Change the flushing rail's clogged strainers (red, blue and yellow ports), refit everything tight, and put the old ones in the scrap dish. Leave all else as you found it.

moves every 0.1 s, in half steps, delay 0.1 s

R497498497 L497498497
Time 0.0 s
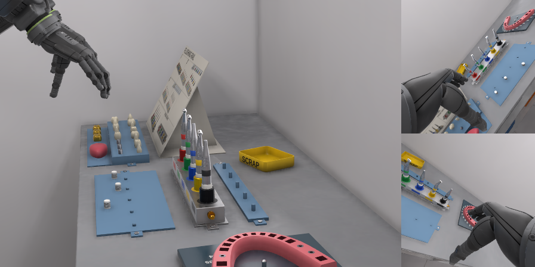C514 R442554549500600500600500493081t513490603i518589604m503590605r489590602l476588586e383497484 L419558651500600500400500507081t513510603i518411604m503410605r489410602l476412586e335545685

R497494497 L497492497
R497480497e501482502 L497480497e502482501
R499460498e501464502 L499460498e502462501
R498442499e501448502 L499442498e502446501
R496434499e499444502 L496434499e504440499
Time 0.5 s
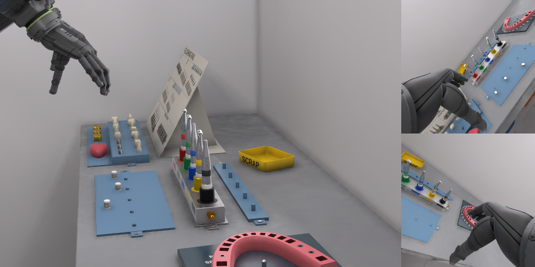C514 R442552549500600500600500492081t513490603i518589604m503590605r489590602l476588586e383495484 L419556651500600500400500507081t513510603i518411604m503410605r489410602l476412586e335543685

R496438499e499446502 L496436499e504444499
R497444497e502448501 L496444499e502446501
R499458498e504452501 L499456498e498448499
Re506468502
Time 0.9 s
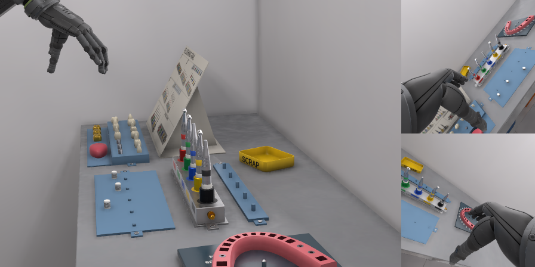C514 R442542549500600500600500493081t513490603i518589604m503590605r489590602l476588586e383486484 L419546651500600500400500507081t513510603i518411604m503410605r489410602l476412586e336534685

hold
hold
hold
hold
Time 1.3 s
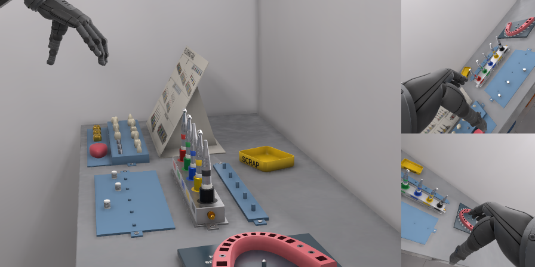C514 R442539549500600500600500493081t513490603i518589604m503590605r489590602l476588586e384482484 L419543651500600500400500507081t513510603i518411604m503410605r489410602l476412586e335529685

B504502503
B512507508
B524514516
B535520524
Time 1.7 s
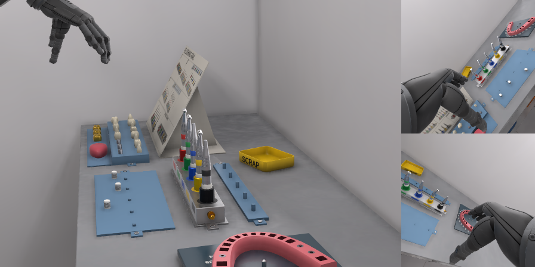C514 R444538552501600500600499494081t513490603i518589604m503590605r489590602l476588586e386482485 L419542653500600500400500506081t513510603i518411604m503410605r489410602l476412586e336529686

B544526531
B550530535
B553532537
B554532537
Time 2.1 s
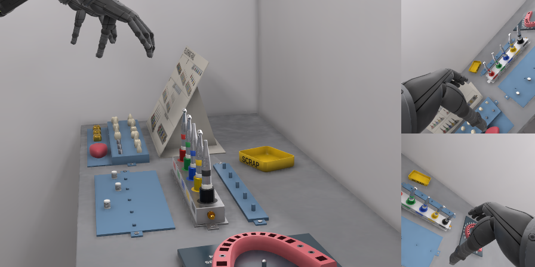C514 R464539574500600500600500503081t513490603i518589604m503590605r489590602l476588586e409482501 L431543673500600500400500497081t513510603i518411604m503410605r489410602l476412586e343529697

B552531536
B548529534
B540524529
B532519522
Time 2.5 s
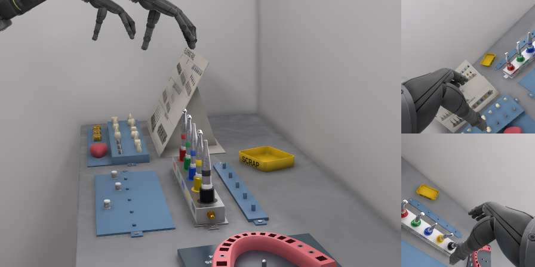C514 R483539601500600500599500513081t513490603i518589604m503590605r489590602l476588586e436481522 L440543696500600500401500487081t513510603i518411604m503410605r489410602l476412586e350529711

B521512515
B510506507
hold
hold
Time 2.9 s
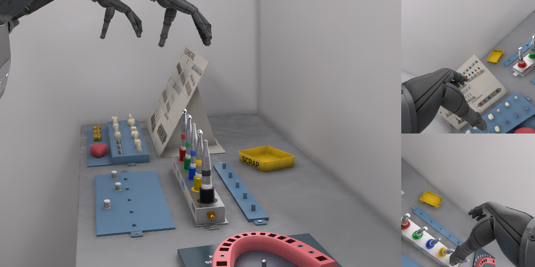C514 R489539612500600499599500517081t513490603i518589604m503590605r489590602l476588586e448481533 L443543705500600500401500483081t513510603i518411604m503410605r489410602l476412586e352529718

hold
hold
hold
hold
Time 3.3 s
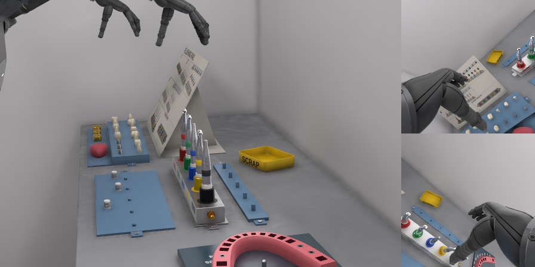C514 R489539611500600500599500517081t513490603i518589604m503590605r489590602l476588586e448482533 L442543704500600500401500483081t513510603i518411604m503410605r489410602l476412586e353529717

hold
hold
hold
hold
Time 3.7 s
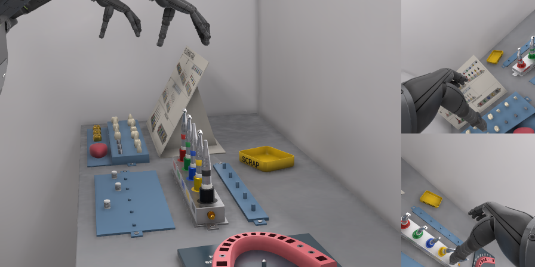C514 R489539611500600500599500517081t513490603i518589604m503590605r489590602l476588586e448481533 L442543704500600500401500483081t513510603i518411604m503410605r489410602l476412586e353529718

hold
E499500
E484502
E458506
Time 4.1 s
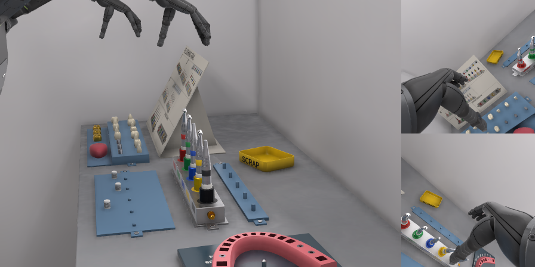C514 R489539611500600500599500517081t513490603i518589604m503590605r489590602l476588586e448482533 L442543704500600500401500483081t513510603i518411604m503410605r489410602l476412586e353529718

E432510
E422511
E435509
hold
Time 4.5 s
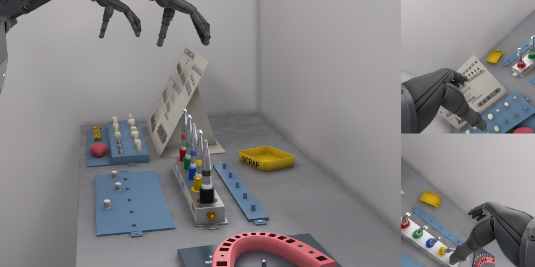C514 R489539611500600500599500517081t513490603i518589604m503590605r489590602l476588586e448481533 L442543704500600500401500483081t513510603i518411604m503410605r489410602l476412586e353529718

hold
hold
hold
hold
hold
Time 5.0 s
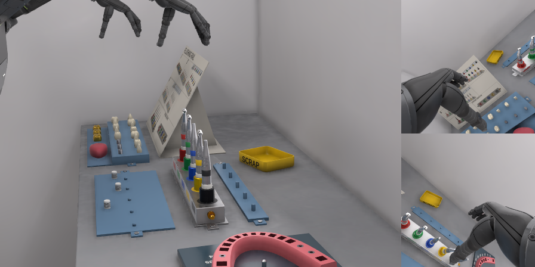C514 R489539611500600500599500517081t513490603i518589604m503590605r489590602l476588586e448482533 L442543704500600500401500483081t513510603i518411604m503410605r489410602l476412586e353529718

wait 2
Ri501500500r500493501l500499501
Rm501500500r500468497l501483506
Ri502500500m502500500r501447476l505456499
Rr502454458l506447476
Rr501476461l504464460
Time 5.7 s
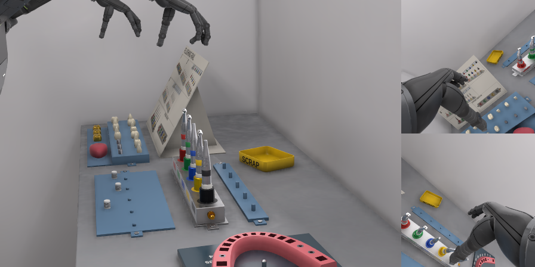C514 R489539611500600500599500517081t513490603i519589604m505590605r491546591l479557590e448482533 L442543704500600500401500483081t513510603i518411604m503410605r489410602l476412586e353529718

Rr500496477
Rr500499494l500501485
Rr501500498l501500497
R494504499498496498500t500505501i500492501m500494500r501500496l501500497
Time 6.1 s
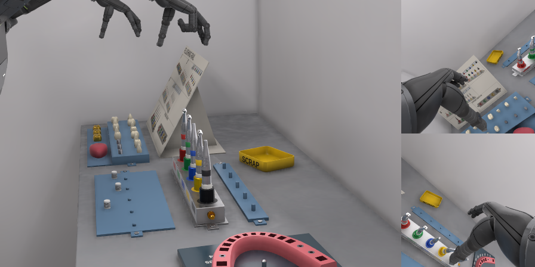C514 R489539611500600500599500517081t513489603i520589604m505590605r491534559l482533552e448482533 L442543704500600500401500483081t513510603i518411604m503410605r489410602l476412586e353529718

R489514504495490493500t500511501i500486501m500489500
R481526513492480486500t500511501i500486501m500488500l500500498
R474538520489472480500t500513500i500489500m500488500
R469546525486466475500t500511500i500496500m500489500
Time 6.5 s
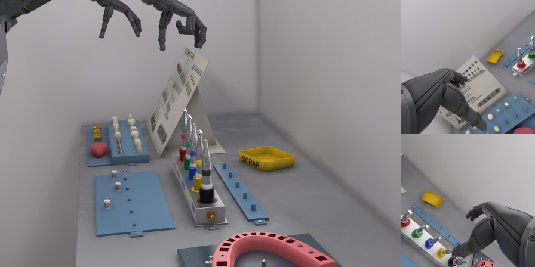C514 R487541612505600497597496523064t513500605i520575606m505578605r492534555l482533550e448482534 L442543704500600500401500483081t513510603i518411604m503410605r489410602l476412586e353529718

R467552526485464473500t500505500i500496500m500495500
R465554526485462471500t500502500i500500499m500499500
R465554526485462471500t500510499i500495499m500496499r500500499l500500499
R465556526485460473500t500502500i500499500m500498500r500500501l500500501e516526533
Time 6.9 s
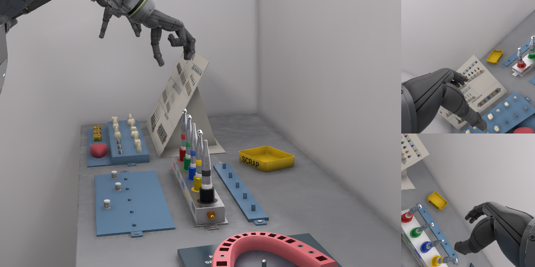C514 R483550617521597491589485543051t513508605i520570605m505572605r492534555l482533550e449482539 L442543704500600500401500483081t513510603i518411604m503410605r489410602l476412586e353529718

R465556526485460473500t500508499i500495500m500495499r499500500l500501500e520532534
R465556526485462473500t500497500i500501500m500500501r500500501l500500501
R465556524485462471500i500501500m500501500
R465556526485462471500
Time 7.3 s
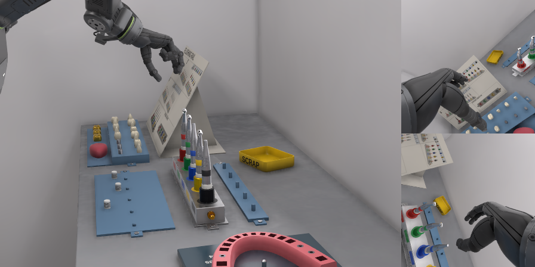C514 R478559621538592488574477563043t513513604i520568605m505568605r492534556l482533550e451486544 L442543704500600500401500483081t513510603i518411604m503410605r489410602l476412586e353529718

R463556526485460473500
R465554524485462473500
R465556524485462473500
R469560527485462473500e514552543
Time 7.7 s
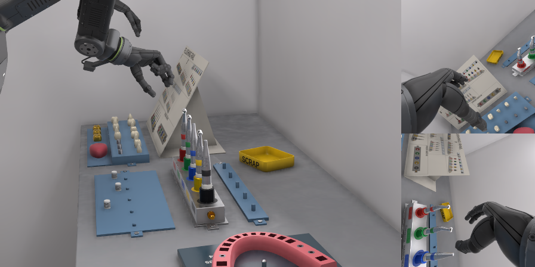C514 R473568626555583490555473579047t513510604i520569605m505569605r492534556l482533550e453490552 L442543704500600500401500483081t513510603i518411604m503410605r489410602l476412586e353529718

R473564528483462470500e524574535
R478570531481462470500e529594528
R484574534481464470500e528604525
R489582537479466470500e521612530
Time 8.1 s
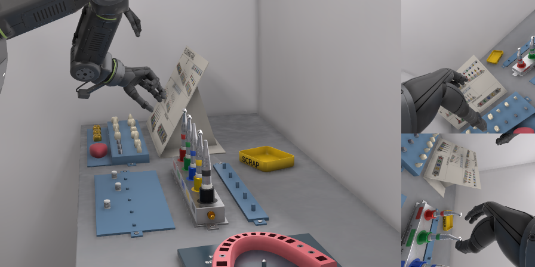C514 R470578632569572495532475591047t513510604i520569605m505569605r492534556l482533550e456501558 L442543704500600500401500483081t513510603i518411604m503410605r489410602l476412586e353529718

R492588541477468469500e515614529
R498592542478470467500e509616526
R502596545478470467500e501620527 Le502496500
R504596543478470467500e494616523
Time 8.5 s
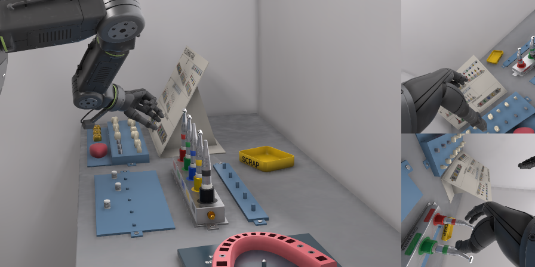C514 R470592639581559500512484598047t513510604i520569605m505569605r492534556l482533550e459519563 L442543704500600500401500483081t513510603i518411604m503410605r489410602l476412586e353529718

R505594542477472469500e489614516
R504582535481476472500e486602510
R503566527484480479500e485588503
R503544519488486486500e488564500
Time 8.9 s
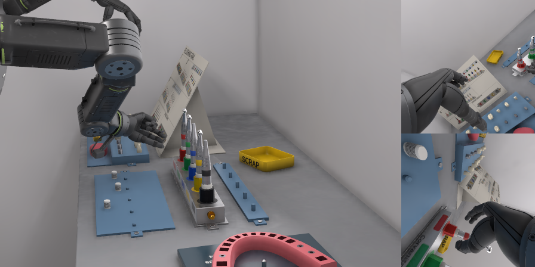C514 R471606646589545506495496600047t513510604i520569605m505569605r492534556l482533550e458537566 L442543704500600500401500483081t513510603i518411604m503410605r489410602l476412586e353529718

hold
R500508502499496496500
hold
hold
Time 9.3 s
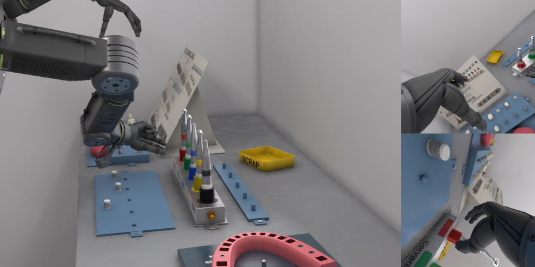C514 R471611648591541509490500600047t513510604i520569605m505569605r492534556l482533550e456545566 L442543704500600500401500483081t513510603i518411604m503410605r489410602l476412586e353529718

hold
hold
hold
R499498496
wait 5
L498500498
L498504500498500500500
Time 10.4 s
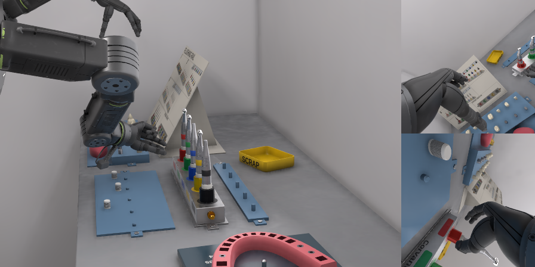C514 R472611648591541509490500600047t513510604i520569605m505569605r492534556l482533550e456545566 L442543704500600500401500483081t513510603i518411604m503410605r489410602l476412586e353529718

L498508502496502499500e498512498
L497512504492502499500e496518497
L499516504490504498500e498524498
L499520504488504498500e501526496
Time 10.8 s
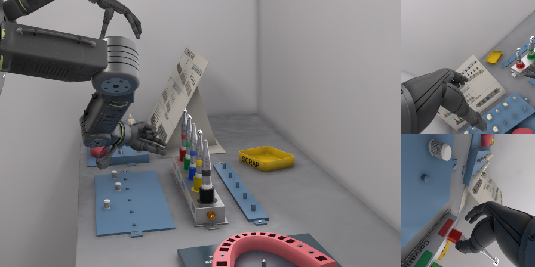C514 R471611648591541509490500600047t513510604i520569605m505569605r492534556l482533550e456545566 L442545704500600497401500484081t513510603i518411604m503410605r489410602l476412586e352530717

L502524502486506499500e498530498
L506528499484508497500e505534497
L511534494482508497500e507540497
L516538489481512494500e513544496
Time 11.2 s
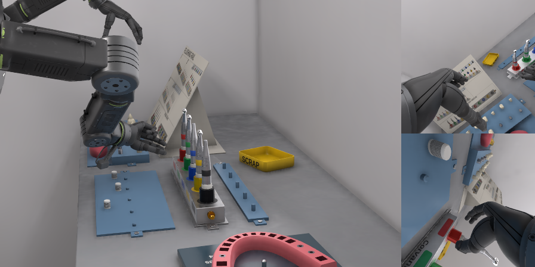C514 R471611648591541509490500600047t513510604i520569605m505569605r492534556l482533550e456545566 L443549705501599489401499488081t513510603i518411604m503410605r489410602l476412586e352535717

L522540480479514494500e521548496
L530540471479518494500e525550496
L538540460477522492500e535550496
L548540450477524492500e545550496
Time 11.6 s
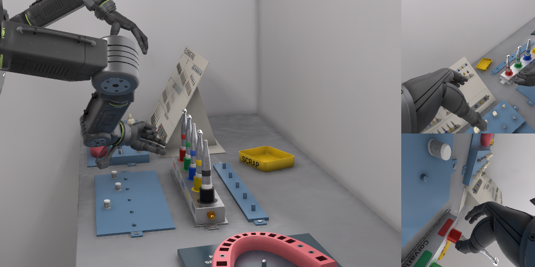C514 R471611648591541509490500600047t513510604i520569605m505569605r492534556l482533550e456545566 L447555702502597477400501496081t513510603i518411604m503410605r489410602l476412586e354543716

L556536437477528490500e558550494
L562532426480532488500e566544494
L567526413482536489500e576538494
L568518405486538487500e585528493
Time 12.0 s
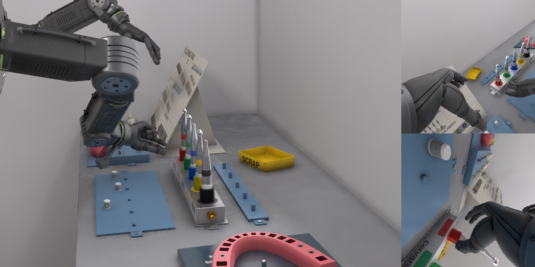C514 R472611648591541509490500600047t513510604i520569605m505569605r492534556l482533550e456545566 L456562692502594465401506512081t513510603i518411604m503410605r489410602l476412586e363550716

L570510395490540488500e591518492
L569504391494542487500e595506491
L565498388498542487500e599492490
L561494389502542488500e598480489
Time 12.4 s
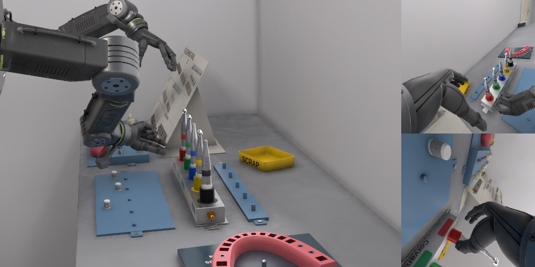C514 R472611648591541509490500600047t513510604i520569605m505569605r492534556l482533550e456545566 L468564675499592460407513534081t513510603i518411604m503410605r489410602l476412586e377553714

L556490396508540489500e596466489
L548488403512538488500e590454488
L542488414518536489500e584444487
L536490427520532489500e574438487
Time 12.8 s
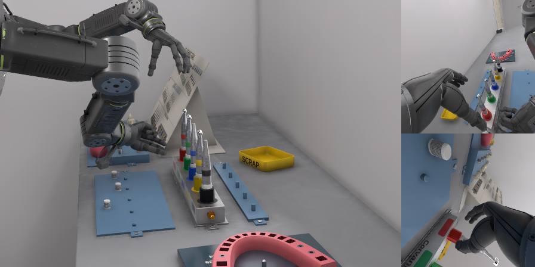C514 R472611648591541509490500600047t513510604i520569605m505569605r492534556l482533550e456545566 L477563658495593465418516555081t513510603i518411604m503410605r489410602l476412586e392549712

L531490441524528492500e563432487
L527490454524524492500e553430487
L524490468526520493500e550430485
L520490479526516493500e539430487
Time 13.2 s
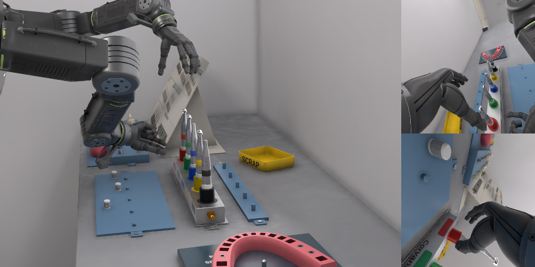C514 R472611648591541509490500600047t513510604i520569605m505569605r492534556l482533550e456545566 L482561649495597478429512569081t513510603i518411604m503410605r489410602l476412586e404538710

L518490489524512492500e530436489
Re500500498 L517490497523510494500e523440488
L514490503521508494500e514448490
L511492506517506495500e514458490
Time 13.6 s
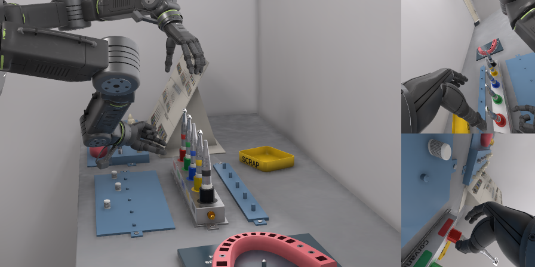C514 R472611648591541509490500600047t513510604i520569605m505569605r492534556l482533550e456545566 L486560648498600491434505575081t513510603i518411604m503410605r489410602l476412586e409528708

L507492505515504497500e507466493
L505494505511502498500e505474495
L502496502
hold
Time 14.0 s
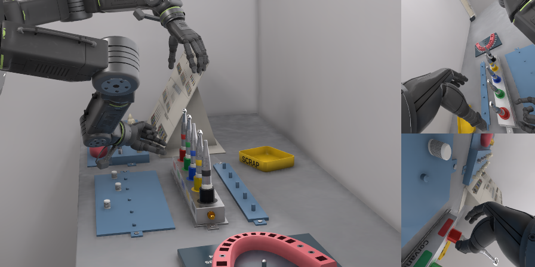C514 R472611648591541509490500600047t513510604i520569605m505569605r492534556l482533550e456545566 L487559650499600499436500577081t513510603i518411604m503410605r489410602l476412586e410521707

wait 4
L497498495
L495496495
hold
hold
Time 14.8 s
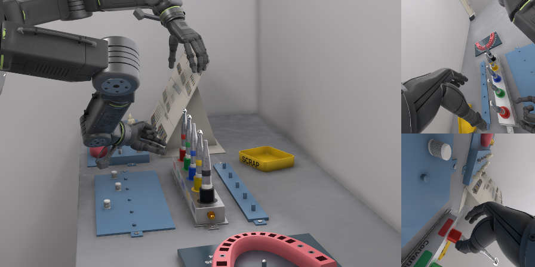C514 R472611648591541509490500600047t513510604i520569605m505569605r492534556l482533550e456545566 L487559650500600500436500577081t513510603i518411604m503410605r489410602l476412586e410520707

hold
L498500498500502500500m500501500r500501500
L498502498500510500500t500494501i500506501m500506500r500506500l500504502
L498506498500520498500t500489501i500511501m500512500r500512500l500509504
L499510496500532498500t500489501i500513501m500512500r500512500
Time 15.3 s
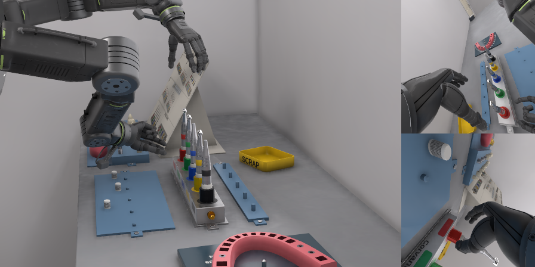C514 R472611648591541509490500600047t513510604i520569605m505569605r492534556l482533550e456545566 L487559650500600500437500578081t513509604i518412605m503412605r490412602l476413586e410520707

L499514496500540498500t500488500i500511500m500512500r500512500
L499516496500546500500t500488500i500511500m500512500r500511500l501507503
L498518498500550500500t500494500i500502500m500502500r500506500l501507502
L498518498500550500500t501478497i500511499m500506499r500505500l500509502
